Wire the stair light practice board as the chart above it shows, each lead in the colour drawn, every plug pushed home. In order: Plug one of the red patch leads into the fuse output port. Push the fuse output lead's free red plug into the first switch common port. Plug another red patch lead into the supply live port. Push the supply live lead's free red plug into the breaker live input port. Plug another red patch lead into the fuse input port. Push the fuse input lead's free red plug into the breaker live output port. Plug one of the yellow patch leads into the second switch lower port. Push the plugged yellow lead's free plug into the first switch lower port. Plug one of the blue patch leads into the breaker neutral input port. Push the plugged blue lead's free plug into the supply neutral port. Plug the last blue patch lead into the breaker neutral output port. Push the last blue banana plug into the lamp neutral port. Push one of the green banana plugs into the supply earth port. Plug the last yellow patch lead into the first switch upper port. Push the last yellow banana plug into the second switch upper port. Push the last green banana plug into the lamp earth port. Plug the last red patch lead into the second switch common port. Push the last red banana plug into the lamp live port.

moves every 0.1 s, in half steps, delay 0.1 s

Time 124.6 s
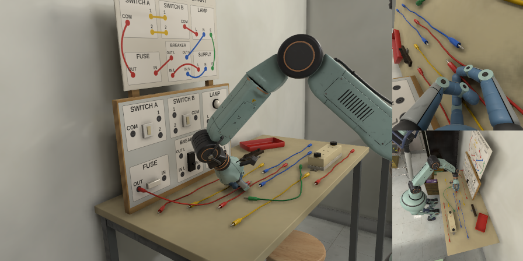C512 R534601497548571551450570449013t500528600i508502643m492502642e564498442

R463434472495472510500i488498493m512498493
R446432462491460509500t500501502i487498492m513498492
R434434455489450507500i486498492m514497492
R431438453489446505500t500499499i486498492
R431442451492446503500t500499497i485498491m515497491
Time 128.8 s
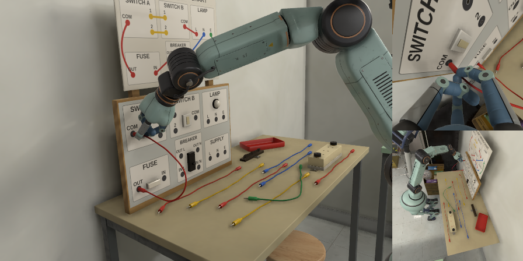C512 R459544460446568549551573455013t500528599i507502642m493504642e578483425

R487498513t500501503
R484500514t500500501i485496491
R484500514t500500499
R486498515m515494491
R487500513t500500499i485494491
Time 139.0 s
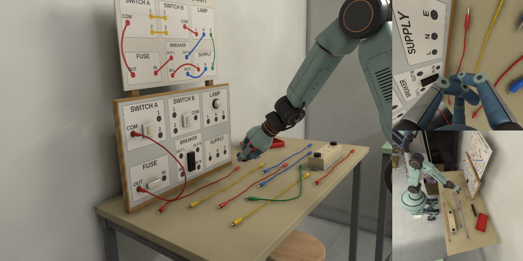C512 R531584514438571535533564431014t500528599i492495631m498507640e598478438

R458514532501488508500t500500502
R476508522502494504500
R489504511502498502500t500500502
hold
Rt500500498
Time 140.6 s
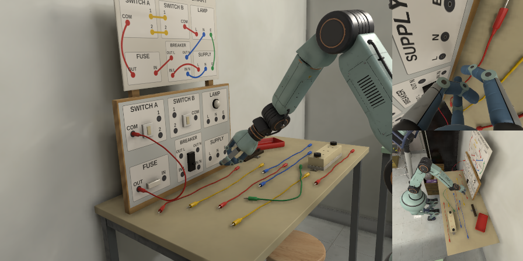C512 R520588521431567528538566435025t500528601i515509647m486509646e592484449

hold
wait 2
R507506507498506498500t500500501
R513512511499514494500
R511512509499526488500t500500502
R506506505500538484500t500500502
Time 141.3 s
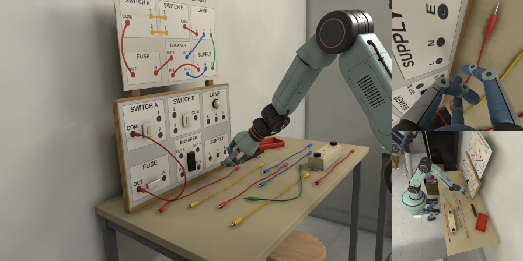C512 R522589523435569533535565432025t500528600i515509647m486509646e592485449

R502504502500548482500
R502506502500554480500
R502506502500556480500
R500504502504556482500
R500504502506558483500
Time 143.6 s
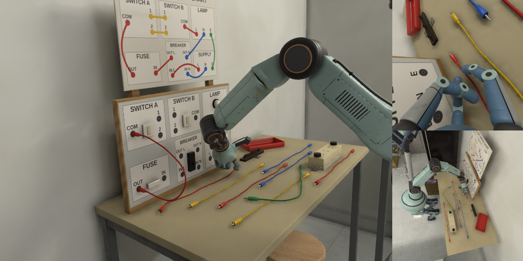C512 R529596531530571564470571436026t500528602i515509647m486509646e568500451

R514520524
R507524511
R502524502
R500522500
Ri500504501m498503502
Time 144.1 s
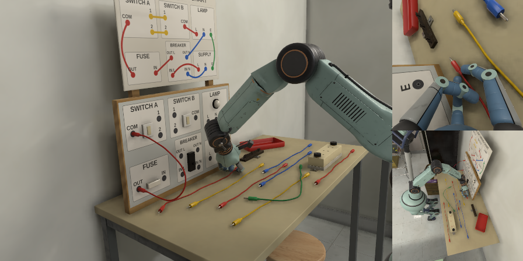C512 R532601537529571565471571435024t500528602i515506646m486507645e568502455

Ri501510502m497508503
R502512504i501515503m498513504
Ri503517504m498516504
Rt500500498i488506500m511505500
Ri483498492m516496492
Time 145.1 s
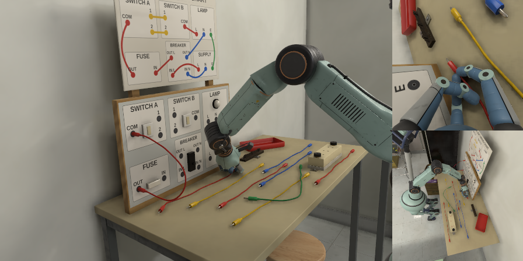C512 R531602537528571565471571435014t500528600i509501642m493501642e567503455

Ri497505501m506501498
Rm508500496
Rt500500498m510499495
Rm512498493
Rm513498493
Rm513497492
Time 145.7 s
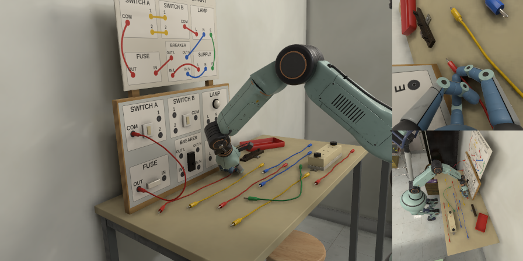C512 R531602537528571565471571435014t500528601i509501642m493501642e567503455

hold
Ri488497495m512496493
Rt500500501i485498492m514497492
Rt500500502
Ri487500493m514499493
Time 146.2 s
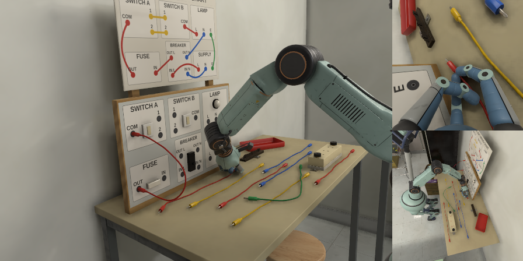C512 R531603537529571564471571435013t500528600i508499642m493500641e567503455

hold
Rt500500498
hold
Ri487499494m513499493
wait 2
R502498500
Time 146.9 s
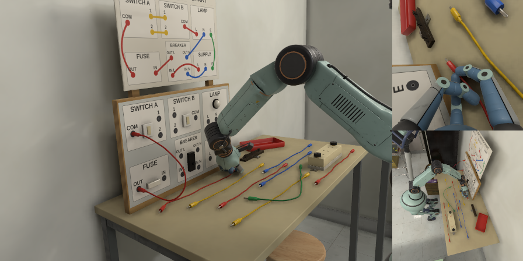C512 R531603537528571565471571435013t500528600i508499642m493499641e567503455

R502492500
R500484500
R500480500
R500472500
R500468500
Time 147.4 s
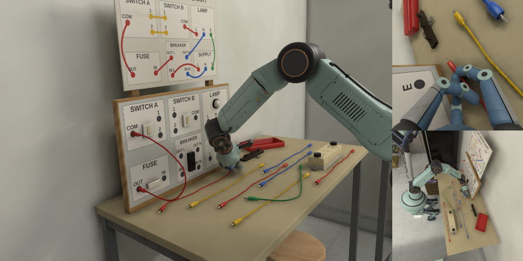C512 R532599537529571565471571435013t500528600i508499642m493500641e568502454

R498478500
hold
R500500500
hold
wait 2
R509486493500498500500
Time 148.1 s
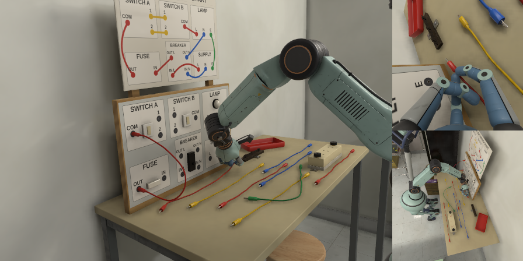C512 R532595537529571565471571435013t500528600i508499642m493500641e569500453

R520470482500496502500
R542462466496488502500
R559464450492480501500
R575464437492472503500
R583464432491468505500
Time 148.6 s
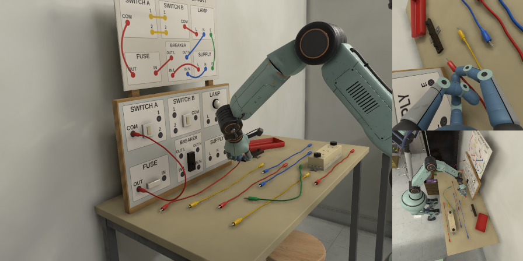C512 R540588530522573565476568431013t500528600i508499642m493500641e580489446

R586464428493468509500
R586464426495468512500
R586464424497468512500
R576468425501466514500
R526482442501462514500
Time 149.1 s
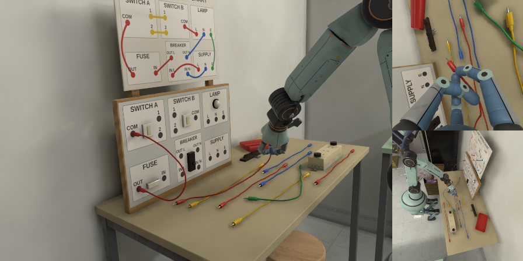C512 R563578510494577564494564423013t500528600i508499642m493500641e609473421

R473496465499456514500
R429514503497454512500
R406526531495454512500
R397530546495454514500
R394530549494454516500
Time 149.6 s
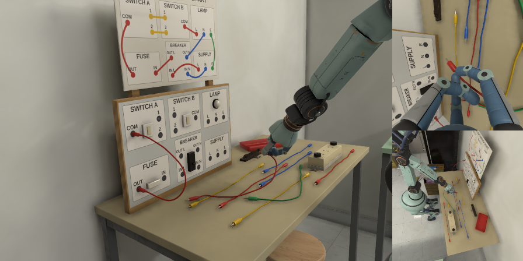C512 R554578504460575554516563424013t500528600i508499642m493500641e611472416

R396530552496456516500
R400528552501460514500
R416524550501470514500
R439520544501480512500
R460514532501488506500
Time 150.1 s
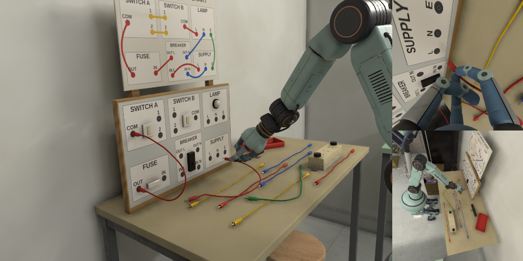C512 R526585516435569532536564432013t500528600i508499642m493500641e596480442

R476508522502494504500
R489504511
R498502504
hold
hold
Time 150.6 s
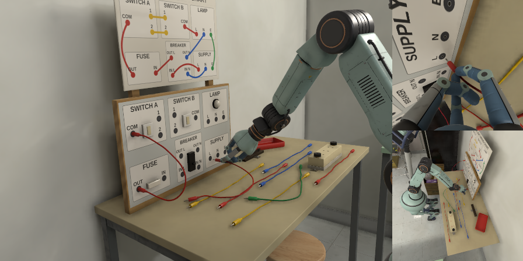C512 R520587521431566528537566435013t500528600i508499642m493500641e592484449

hold
hold
hold
hold
hold
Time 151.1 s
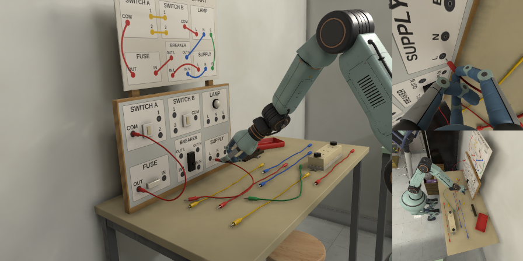C512 R520587521431566528537566435013t500528600i508499642m493500641e592484449

hold
hold
hold
R498500500504500502500
R498500500507500507500
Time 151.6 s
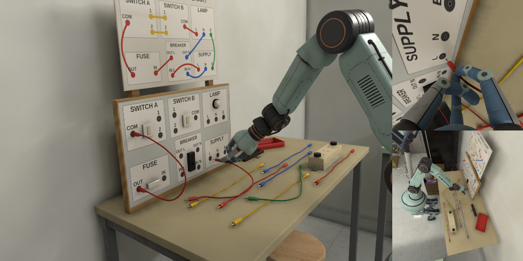C512 R520587521431566528537566435013t500528600i508499642m493500641e592484449

R496502504
R493502507
R491500507
R491500507
R491500507
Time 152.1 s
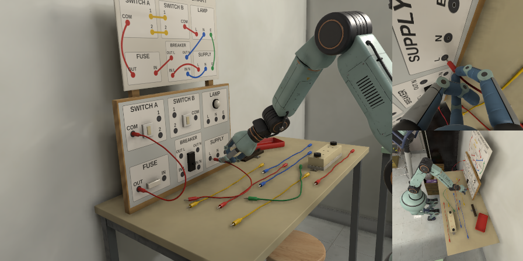C512 R519587522429563530535569437013t500528600i508499642m493500641e592485450

R493500507
hold
R498498502
hold
hold
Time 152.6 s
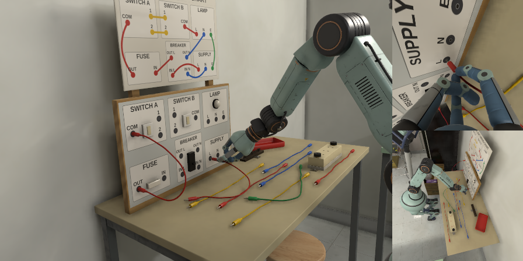C512 R517587523429563530535569437013t500528600i508499642m493500641e591486450

hold
R493500505
R489500509
R487500511
R487500511
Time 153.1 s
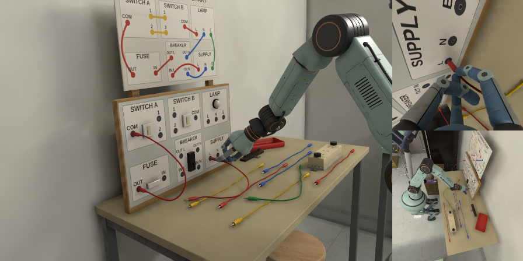C512 R516587524429563530535569437012t500528600i508500642m494500641e590486451

R487498513
R484496514
R482496518
R480498518t500499499
R482502514
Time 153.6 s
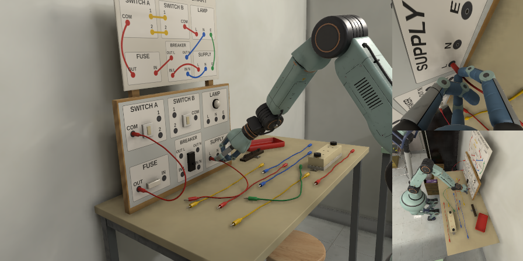C512 R514586526429564530536569437015t500528600i508505643m493505642e590487452

hold
R492506503t500500501
R498510496
hold
R496506500
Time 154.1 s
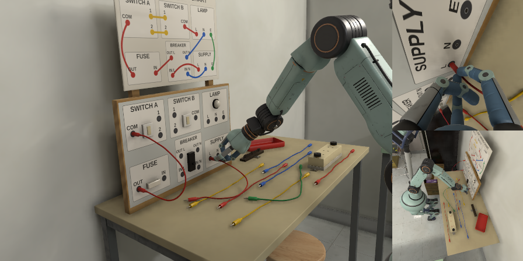C512 R514587526429564530535569437013t500527600i508502643m493502642e590487452

hold
hold
hold
hold
hold
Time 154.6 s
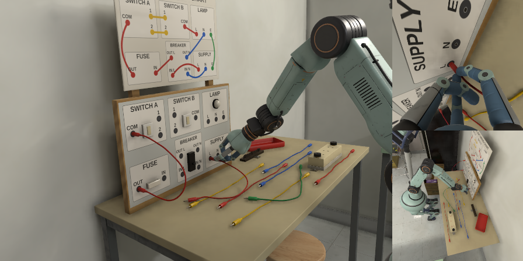C512 R514587526429563530535569437012t500527600i508501643m493501642e590487452

hold
hold
hold
hold
hold
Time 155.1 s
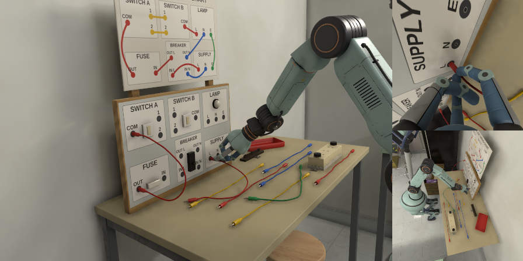C512 R514587526429563530535569437012t500528600i508501643m493501642e590487452

hold
Rt500501502i507504499m492505501
Rt500500499m493504499
hold
Ri508505500m491505501
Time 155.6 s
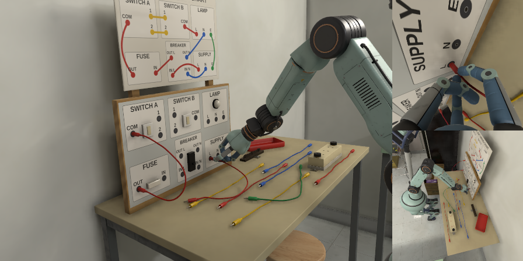C512 R514587526429563530535569437019t500528600i513503641m489504641e590487452

Ri504504503m494504504
Ri500503503m499502503
Rt500500501i496501502m503500502
Ri497500502m503500502
Rt500501502i499500502m501501502
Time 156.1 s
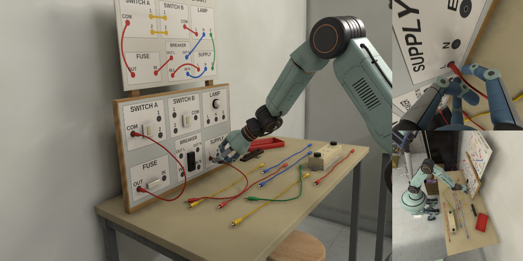C512 R514587526429563530535569437025t500528600i515508644m485508644e589487452

Rt500501502i500501502m500501502
Rt500501502
hold
R502498500
R508484497502500500500
R517470492506500501500
R528458479512496497500
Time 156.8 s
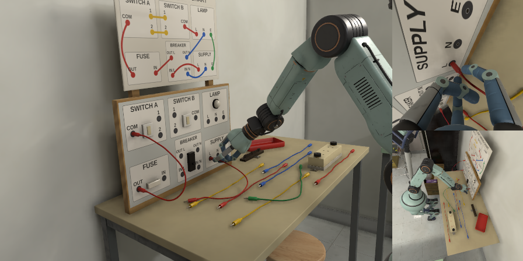C512 R515585525429563531535570438026t500529602i515509646m485509646e590486451

R534454461515488493500
R517470435517474492500
R493494415517464490500
R473508409515458488500
R465514410515454488500
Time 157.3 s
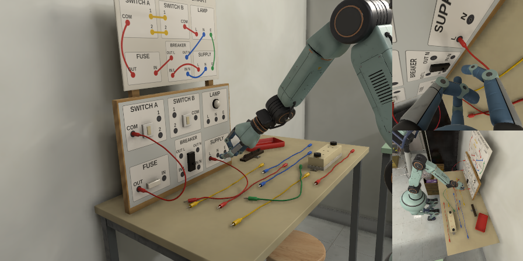C512 R518578509427563525551575459026t500529602i515509646m485509646e597479439

R464518418515454491500
R462522418515452491500
R460526417515452493500
R460530419513454493500
R469538434507462495500
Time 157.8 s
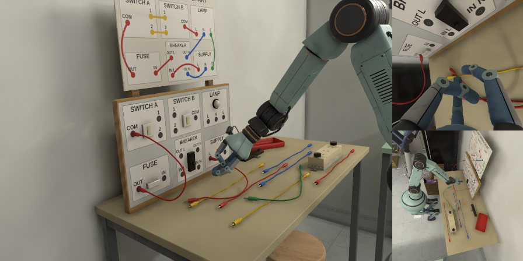C512 R509584485426567502567574497026t500529602i515509646m485509646e595479437

R477544451503470494500
R488540477499484494500
R497532492498492496500
R500518500
hold
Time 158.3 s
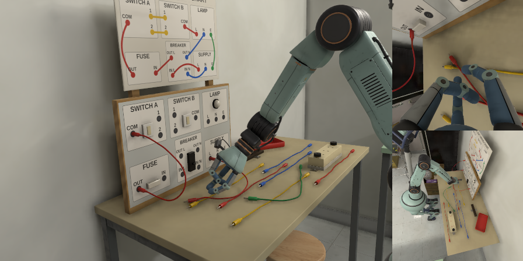C512 R505594476430571489570571512026t500529602i515509646m485509646e588483442

hold
hold
hold
R481502494498502500500
R461506490498504500500
R453508491500506500500
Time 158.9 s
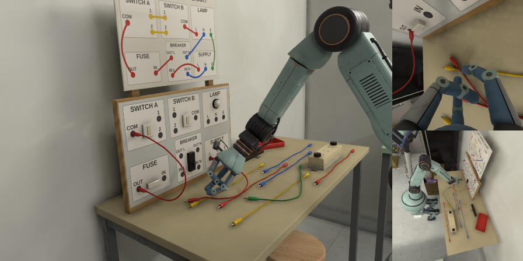C512 R502594475430571489570571510026t500529602i515509646m485509646e587484443

R457508491500506500500
R457506489500504500500
R457508489500504500500
R472514495
R488522499
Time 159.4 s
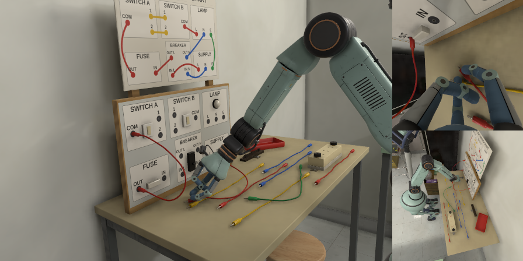C512 R490597472430571492570571507026t500529602i515509646m485509646e581487443

R498524502
R500522500m498504502
R500518500m496511504
Rm494518505
Ri500501501m491520506
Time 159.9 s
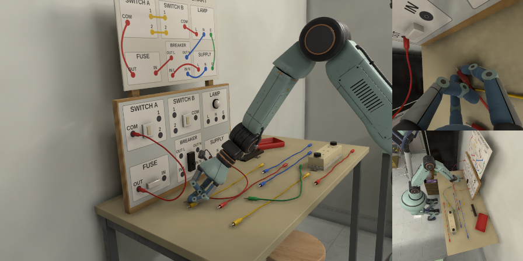C512 R490600473430571492570571507022t500529602i515508646m488499643e579489445

hold
Rt500499498i493497500m510508500
Ri486493493m514506498
Rt500499498m514506498
Ri491495493m510508499
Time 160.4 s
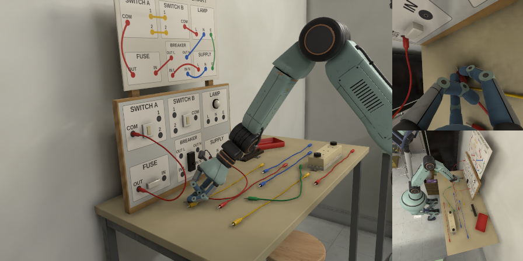C512 R489600472430571492570571507015t500528600i510506645m493496642e578489445

Ri493496495m507511501
Rt500500501i495497497
Rm503512504
Rt500501502i496498498m502512504
hold
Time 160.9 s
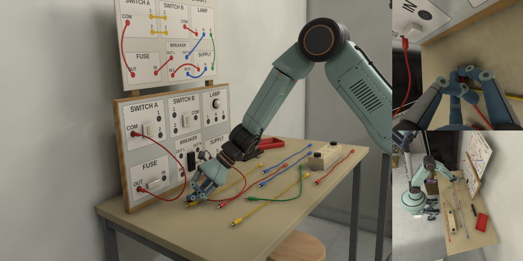C512 R489601472429570492570571507013t500528601i509504644m497494641e578489445

Ri497498498m502511504
hold
hold
hold
hold
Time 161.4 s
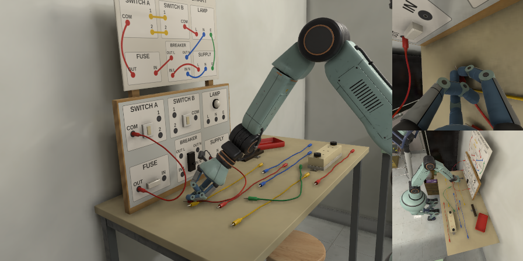C512 R489601473429570493570571507014t500529602i509503643m499494641e578489445

R500488500
R498472502
R489476513
R481492524
R486508519
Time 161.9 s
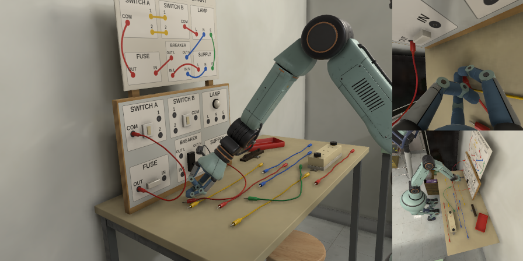C512 R488597474430571493570571507013t500529602i509504644m497504646e580488444

hold
Rt500499498
R500500500
Rt500499498
hold
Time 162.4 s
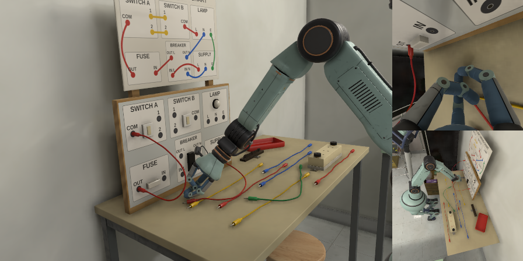C512 R486598476430571493570571507013t500528600i509503643m496504646e578490446

hold
Rt500500501
hold
Rt500501502
Rt500501502
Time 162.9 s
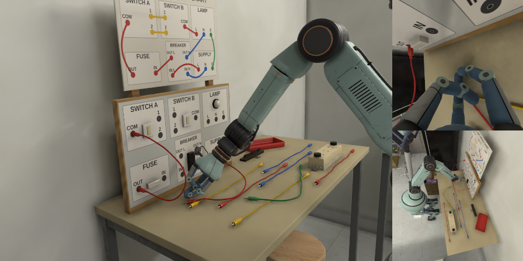C512 R486598476430571493570571507013t500528600i509503643m496505646e578490446

Ri506506503m492502500
Rt500499498
Rm492502500
Rt500499498m493503501
hold
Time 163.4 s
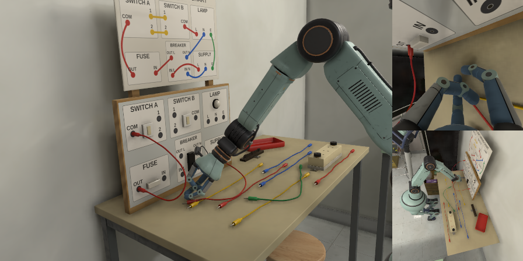C512 R486598476430571493570571507022t500528600i514508646m489506646e578490446

hold
hold
Rt500500501m499501500
Rt500501502m498501500
Rt500501502m498502500
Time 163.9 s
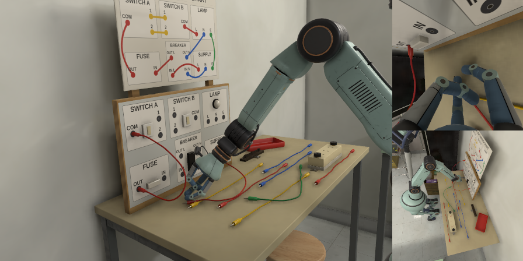C512 R486598476430571493570571507025t500528600i515509646m486508646e578490446

Rt500501502m497502501
Rt500500501m498502501
hold
Rm499502501
Rm500502501
